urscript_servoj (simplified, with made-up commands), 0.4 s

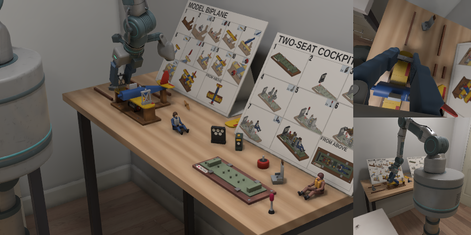R joints 12 56 112 76 33 20, 540 27 90, 16 51 -85, 97 -25 3, 30. Torso joints 337. Base. Camera -704 -1334 726, 68 62 -39, 66 -75 -4
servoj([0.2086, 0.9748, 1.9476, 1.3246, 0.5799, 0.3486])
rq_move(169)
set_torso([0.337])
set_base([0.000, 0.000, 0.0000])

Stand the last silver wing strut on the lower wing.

servoj([0.2088, 0.9937, 1.9382, 1.3392, 0.5770, 0.3309])
rq_move(182)
